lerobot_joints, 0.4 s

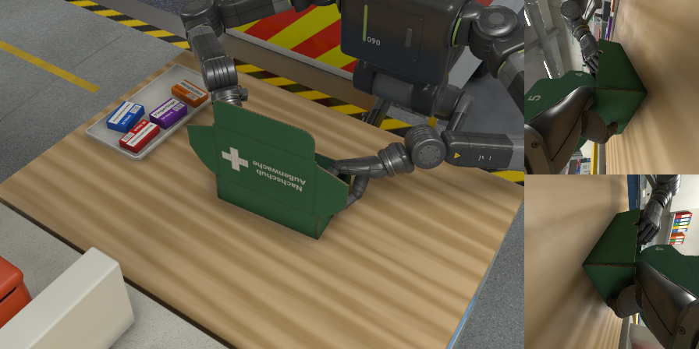R joints 76 47 -67 102 80 -44 -58, 591 -114 22, 66 7 -74, -6 100 4, 3, tips 10 37 122, 19 54 124, 4 56 123, -13 57 122, -30 57 110. L joints 77 53 -72 112 64 -32 -32, 569 112 35, 69 -9 -71, -9 97 -21, 8, tips 12 -36 122, 20 -59 124, 4 -61 123, -13 -61 121, -28 -63 110. Torso joints 191. Base. Camera 1330 466 953, -58 -40 -71, -56 83 0
{"right_j1.pos": 76.3, "right_j2.pos": 47.2, "right_j3.pos": -67.1, "right_j4.pos": 101.6, "right_j5.pos": 80.1, "right_j6.pos": -43.6, "right_j7.pos": -58.4, "right_grip.pos": 3, "right_thumb_x.pos": 9.6, "right_thumb_y.pos": 36.6, "right_thumb_z.pos": 122.1, "right_index_x.pos": 18.9, "right_index_y.pos": 54.2, "right_index_z.pos": 123.8, "right_middle_x.pos": 4.1, "right_middle_y.pos": 55.7, "right_middle_z.pos": 123.4, "right_ring_x.pos": -12.6, "right_ring_y.pos": 57.1, "right_ring_z.pos": 121.9, "right_little_x.pos": -29.5, "right_little_y.pos": 57.4, "right_little_z.pos": 109.6, "left_j1.pos": 77.0, "left_j2.pos": 53.1, "left_j3.pos": -72.3, "left_j4.pos": 111.7, "left_j5.pos": 63.5, "left_j6.pos": -32.5, "left_j7.pos": -32.0, "left_grip.pos": 9, "left_thumb_x.pos": 11.6, "left_thumb_y.pos": -36.2, "left_thumb_z.pos": 121.8, "left_index_x.pos": 20.1, "left_index_y.pos": -58.7, "left_index_z.pos": 123.7, "left_middle_x.pos": 4.1, "left_middle_y.pos": -60.6, "left_middle_z.pos": 123.2, "left_ring_x.pos": -13.1, "left_ring_y.pos": -61.3, "left_ring_z.pos": 121.3, "left_little_x.pos": -28.2, "left_little_y.pos": -62.6, "left_little_z.pos": 109.5, "t1.pos": 191.3, "forward.pos": 0.0, "left.pos": 0.0, "turn_left.pos": 0.0}

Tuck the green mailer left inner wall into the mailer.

{"right_j1.pos": 75.6, "right_j2.pos": 47.3, "right_j3.pos": -67.3, "right_j4.pos": 101.7, "right_j5.pos": 80.0, "right_j6.pos": -42.8, "right_j7.pos": -59.4, "right_grip.pos": 1, "right_thumb_x.pos": 14.6, "right_thumb_y.pos": 70.6, "right_thumb_z.pos": 104.1, "right_index_x.pos": 19.9, "right_index_y.pos": 35.1, "right_index_z.pos": 113.9, "right_middle_x.pos": 4.5, "right_middle_y.pos": 48.5, "right_middle_z.pos": 120.1, "right_ring_x.pos": -13.0, "right_ring_y.pos": 55.0, "right_ring_z.pos": 120.5, "right_little_x.pos": -29.1, "right_little_y.pos": 55.6, "right_little_z.pos": 109.4, "left_j1.pos": 75.9, "left_j2.pos": 52.5, "left_j3.pos": -73.1, "left_j4.pos": 110.4, "left_j5.pos": 63.3, "left_j6.pos": -31.8, "left_j7.pos": -32.4, "left_grip.pos": 0, "left_thumb_x.pos": 18.2, "left_thumb_y.pos": -62.8, "left_thumb_z.pos": 110.1, "left_index_x.pos": 19.9, "left_index_y.pos": -45.7, "left_index_z.pos": 118.7, "left_middle_x.pos": 4.4, "left_middle_y.pos": -56.2, "left_middle_z.pos": 121.9, "left_ring_x.pos": -12.5, "left_ring_y.pos": -57.8, "left_ring_z.pos": 120.3, "left_little_x.pos": -27.3, "left_little_y.pos": -61.1, "left_little_z.pos": 109.2, "t1.pos": 190.2, "forward.pos": 0.0, "left.pos": 0.0, "turn_left.pos": 0.0}
